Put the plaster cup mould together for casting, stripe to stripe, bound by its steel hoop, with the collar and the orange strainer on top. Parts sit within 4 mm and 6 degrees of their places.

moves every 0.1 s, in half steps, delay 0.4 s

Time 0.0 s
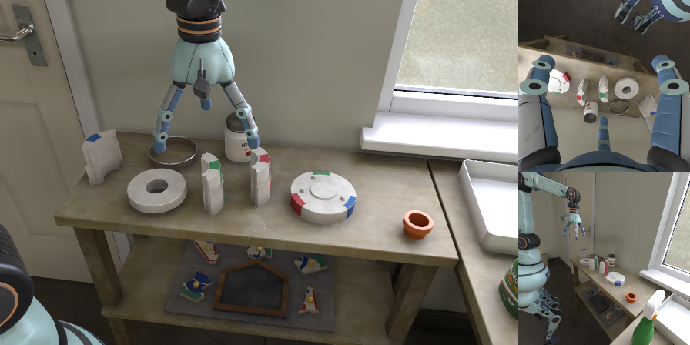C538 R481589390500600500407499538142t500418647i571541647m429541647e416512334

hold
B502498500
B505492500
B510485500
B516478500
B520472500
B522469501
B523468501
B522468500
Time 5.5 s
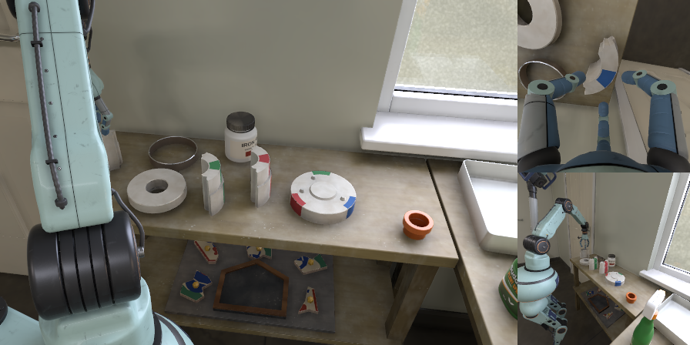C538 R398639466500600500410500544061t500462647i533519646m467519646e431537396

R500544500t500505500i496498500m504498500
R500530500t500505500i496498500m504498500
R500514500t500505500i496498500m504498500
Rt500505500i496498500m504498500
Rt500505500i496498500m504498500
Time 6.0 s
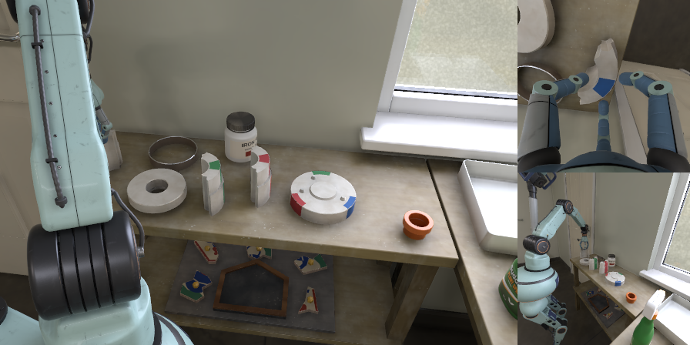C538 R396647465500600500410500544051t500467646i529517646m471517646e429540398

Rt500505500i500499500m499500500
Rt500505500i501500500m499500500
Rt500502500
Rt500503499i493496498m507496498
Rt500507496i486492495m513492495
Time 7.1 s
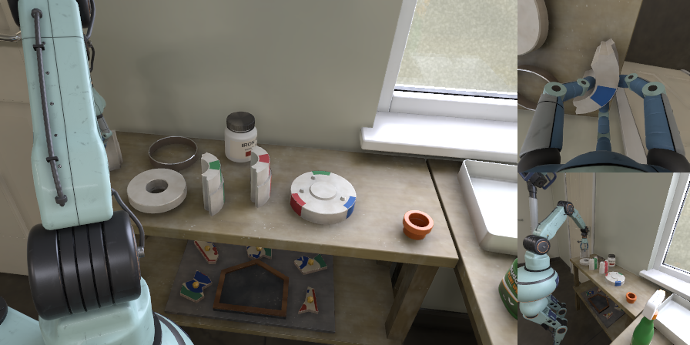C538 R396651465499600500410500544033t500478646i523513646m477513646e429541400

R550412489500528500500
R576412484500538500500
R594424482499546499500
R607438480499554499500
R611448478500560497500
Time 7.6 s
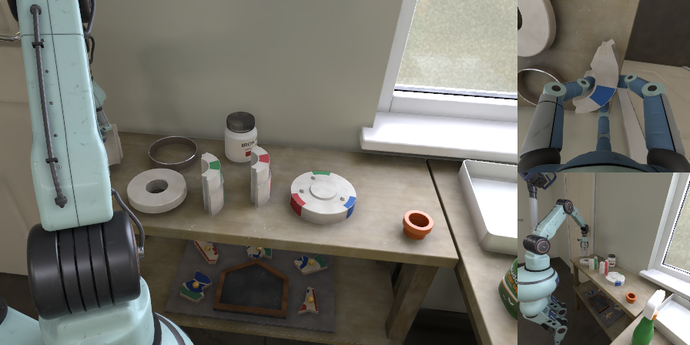C538 R399643465499600500413500549033t500478646i522513646m478513646e431538396

R612456477500564497500
R612462477499566499500
R611468478499568499500
R608472478499568499500t500512495i487491494m512491494
R605476479499570499500
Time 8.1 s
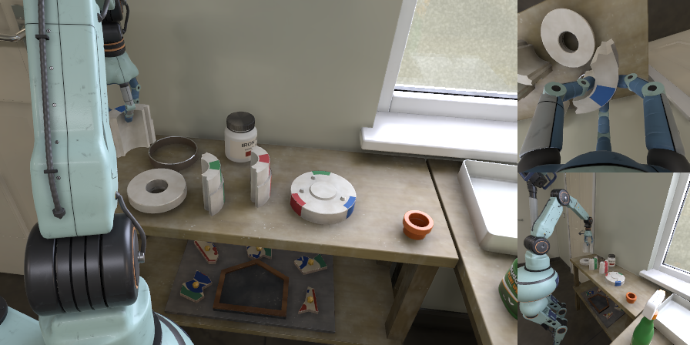C538 R421626461499600500439499579033t500478646i522513646m478513646e444526383

R599480479499568499500
R601484480499568499500
R601484480499568499500
R601486480499568499500
R598490480499566499500
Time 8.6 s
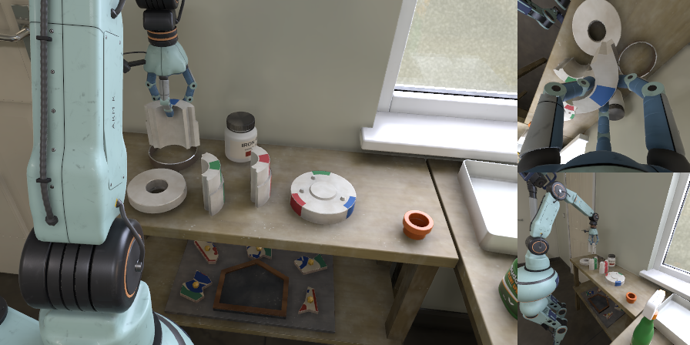C538 R454617454499600500505500600033t500478646i522513646m477513646e454521374

R601492480499568499500
R602494479497568500500
R604498477497568500500
R608500478500568500500
R611502478500568500500i488490494
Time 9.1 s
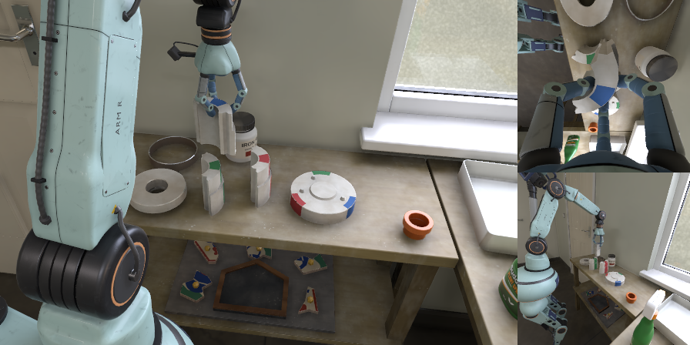C538 R482613449499600499564502577033t500478646i522513646m477513646e461520371

R612506477499566499500
R616514475499566499500
R616520478501562499500
R616530478501556499500
R612540477500552500500
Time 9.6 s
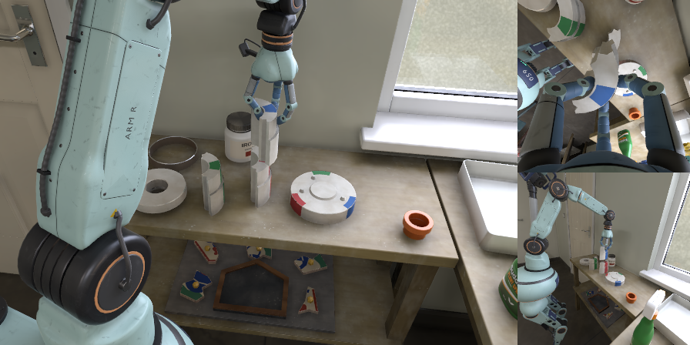C538 R511613443496600499598504522033t500478646i522513646m477513646e471523373

R595556481499544499500
R576568484500536497500
R545562492501522499500
R517544496501512499500t500513494m511491495
R503520500
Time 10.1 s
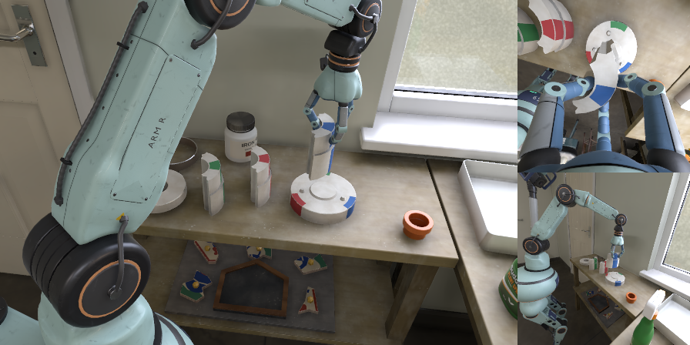C538 R543621437495600500594504465033t500478646i523512646m478513646e487532378

hold
R497498500500500500500
R497498500
hold
R500502500
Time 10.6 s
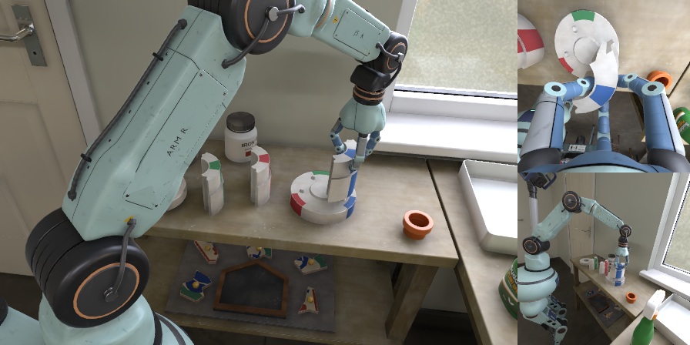C538 R554635435496600501585504447033t500478646i523512646m478513646e496539381

R500510500503502500500
R499520501
R499522501
R500520500
R500514500
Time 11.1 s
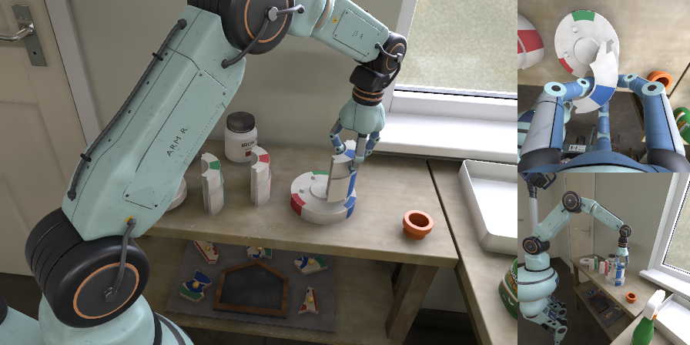C538 R554635435496600501585504447033t500478646i523512646m478513646e496539381

R500508500
R500506500
hold
hold
Ri488490494m510490495
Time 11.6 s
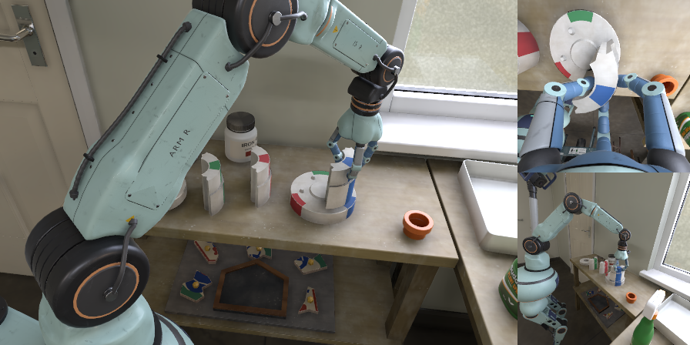C538 R554641435496600502584504446033t500478646i523512646m478513646e497541382

hold
R500500500t500510496i491492496m508493497
Rt500504499i497497499m503498499
Rt500499500i501501500m499501500
Rt500497500i503502500m498502500
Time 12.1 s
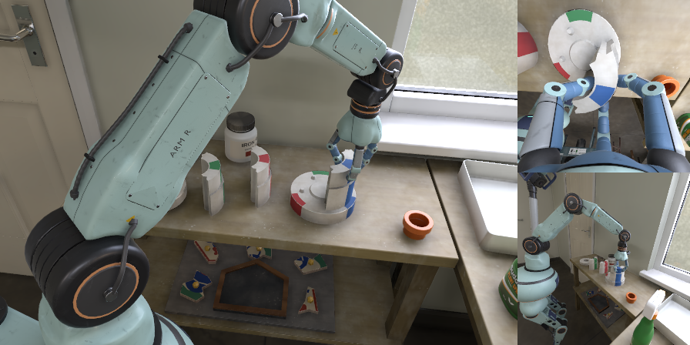C538 R554642435497600502584504446033t500477646i523512646m477512646e498541382

Rt500495500i504502500m496503500
Rt500485499i512507500m488507500
Ri509506500m490506500
Rt500491500i506504500m494504500
hold
hold
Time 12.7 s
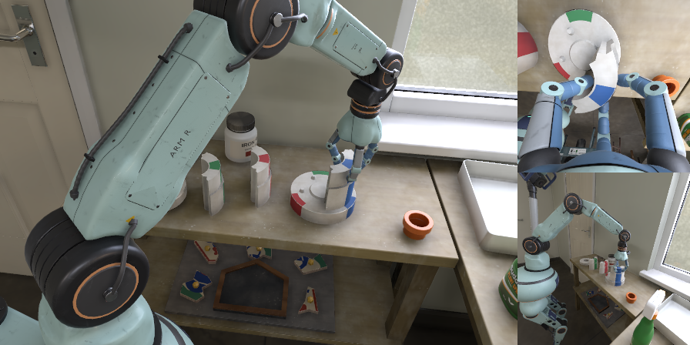C538 R554642435496600502584504446041t500473647i526514646m474514646e498541382

R500498500
R500482500
R500460500
R496426499500496500500
R489400501500490500500
R462396504500482500500
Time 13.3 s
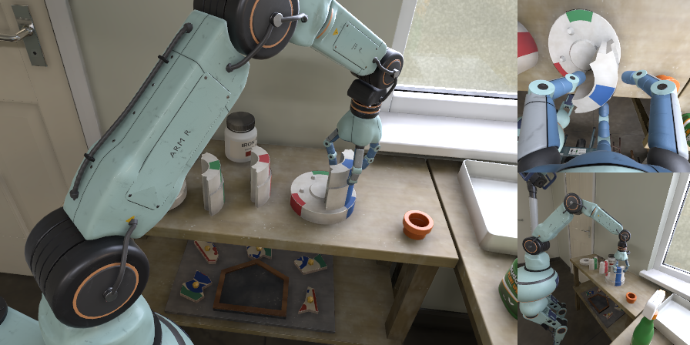C538 R554642435496600502584504446061t500461647i533519646m466519646e498541382

R428416505499476499500
R400450510499472499500
R383486511499470499500
R377514511499468499500
R380530511499466501500
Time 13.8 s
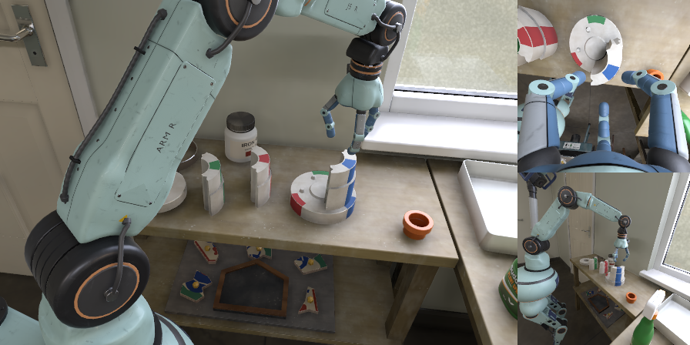C538 R548619436497600502589504455061t500462647i533519646m466520646e491534378

R380540511499464501500
R384546509500466500500
R384552509500468500500
R389554510500472500500
R392558510500476500500
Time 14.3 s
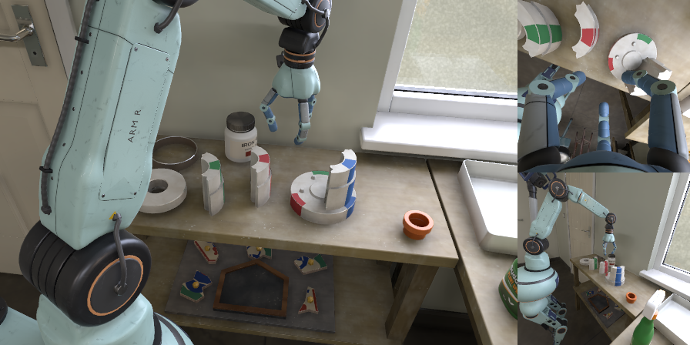C538 R516620438498600500599502484061t500462647i533519646m466520646e474523372

R401554508501480501500
R428542505501486501500
R456528504
R479514503
hold
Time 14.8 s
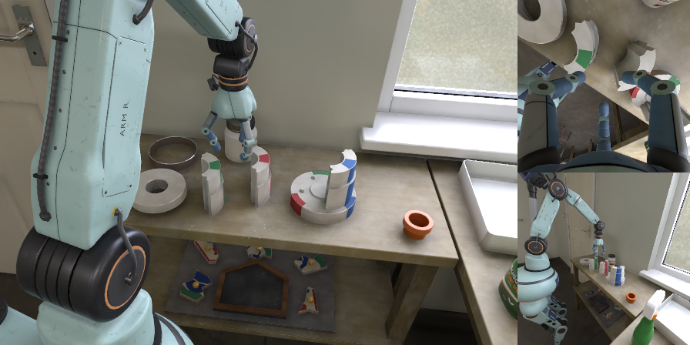C538 R485634440500600500599500511061t500462647i533519646m466520646e464521373

hold
hold
R500510500500498500500t500505500i496498500m504498500
R500524500
R500538500t500505500i496498500m504498500
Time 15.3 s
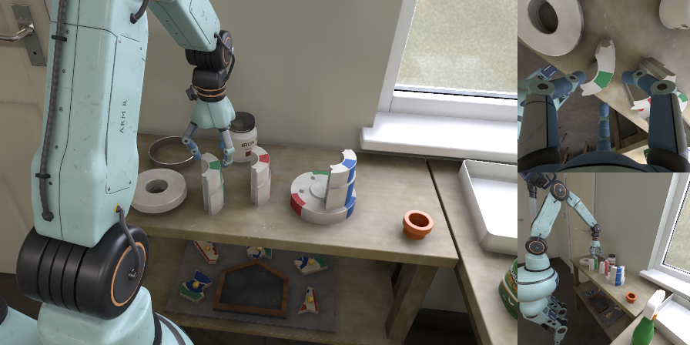C538 R477640441500600500599500515061t500462647i533519646m466520646e461522375

R500546500t500505500i496498500m504498500
R500542500t500505500i496498500m504498500
R500530500t500505500i496498500m504498500
Rt500505500i496498500m504498500
Rt500505500i496498500m503498500
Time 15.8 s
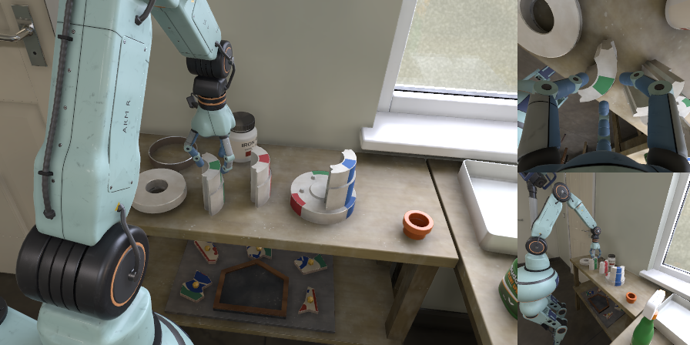C538 R477646441499600500599501516052t500467647i530517646m470518646e462524378

R501500499t500505500i496498500m503498500
Rt500505500i496498500m503498500
Rt500505500i501500500m504498500
Rt500500499m504498500
Rt500504498i495497498m503498498
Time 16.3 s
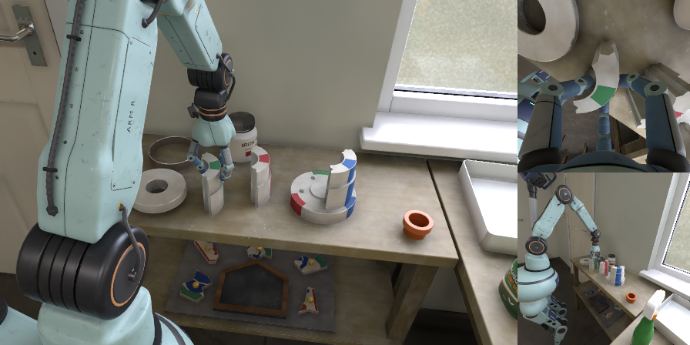C538 R477651441500600500599500516039t500474647i525514647m475515646e463526382

Rt500508496i488493495m508494496
Rt500512495i485492494m511492494
Ri488493495m511492495
R500496500i489492495m511492495
R500482500500498500500t500511496
R500462500500494500500t500512496i489491495m511492495
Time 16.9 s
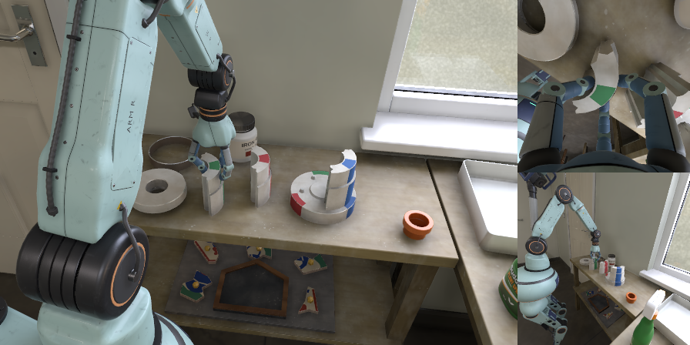C538 R477651441499600500599500516034t500477646i523513646m478514646e463526382

R504432501499486501500
R513402504499474501500t500513495i488491495m512491495
R529388507500462500500i492491495m508491495
R543390509499454501500i495490496m504491497
R560400514499448501500i497489497m502490498
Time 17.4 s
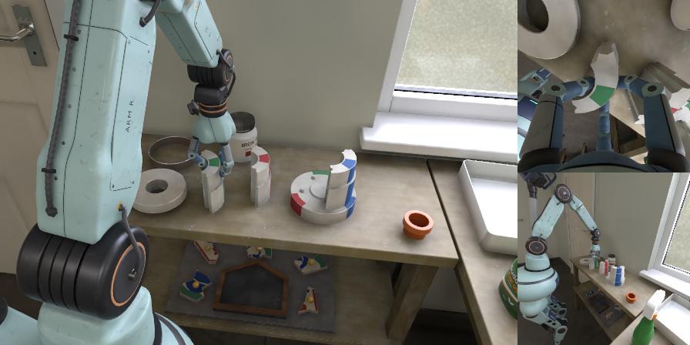C538 R477647441500600500598500518032t500477646i521513646m479513646e463525379

R575412519499442501500
R590426522497438500500i498488497m500490498
R600444523497438500500
R611460526497436500500
R613474526500438500500t500515493i499488497m499490498
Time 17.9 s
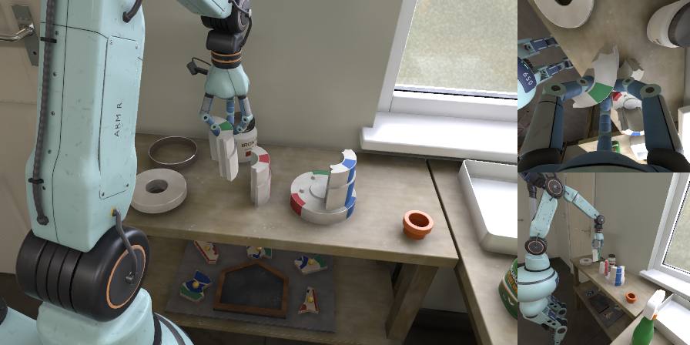C538 R484622443498600500588502548026t500476647i516513644m485512644e462520369

R615490528500442500500
R615500528499446499500t500516493i500488498m498490499
R611516526499456499500
R600526523499466499500
R569528516499478499500
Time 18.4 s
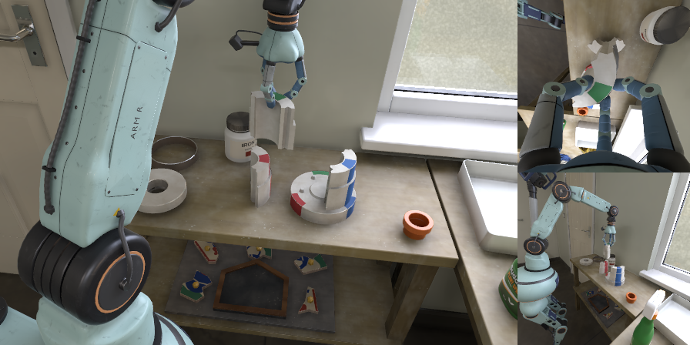C538 R514605450498600497542503591027t500475648i516512645m485511644e473526377

R537524509501488499500
R513512504501494499500
hold
hold
hold
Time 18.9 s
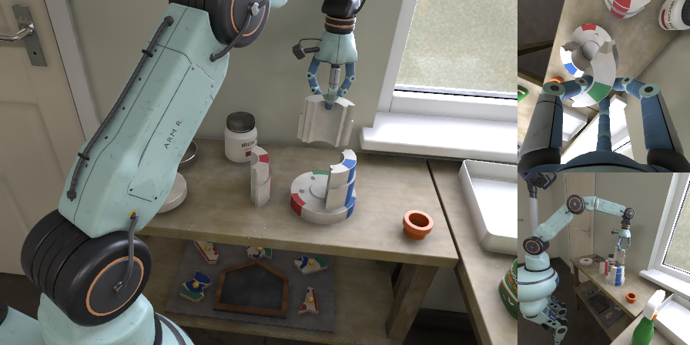C538 R541610456499600495506505600027t500474647i516511645m484510644e490542390

R500500500
hold
hold
hold
R497498503499496499500
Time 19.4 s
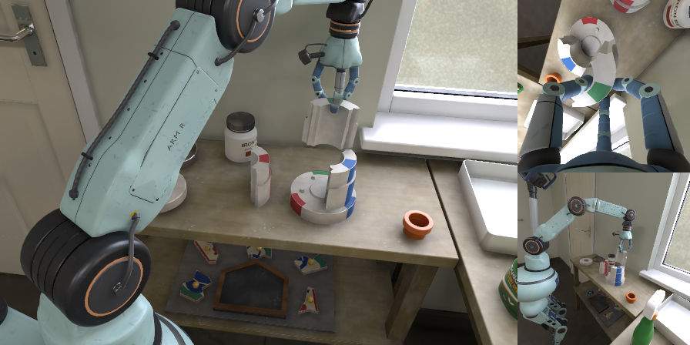C538 R543612457499600496503504600027t500474647i516511645m484510644e491543390

R496498504497490495500
R495500506497488495500
R495500503497490495500t500518492i501489497
R496508502
R500520500
R500542500
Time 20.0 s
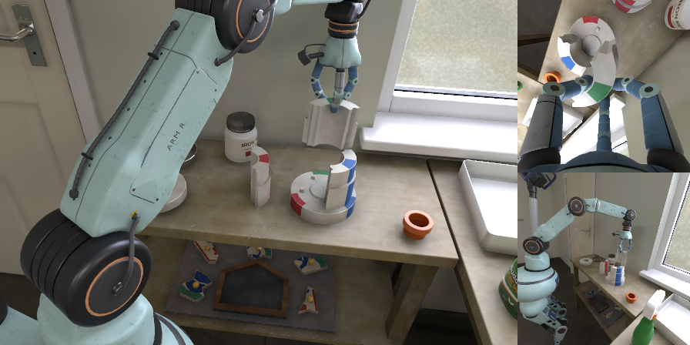C538 R543612457501600495500505600027t500474647i516511645m484510644e490543391

R500560500
R500570500
R501568499500498500500
R500564494
R500558492
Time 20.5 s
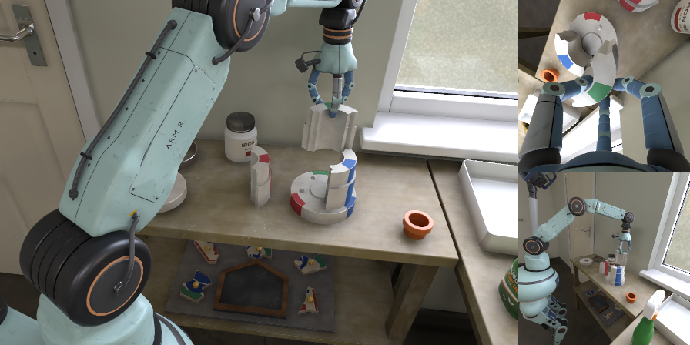C538 R542617458504600494495506600027t500475647i517511644m484511644e489543392

R500542494
R500526497
R499514499
R499510499
R500506500
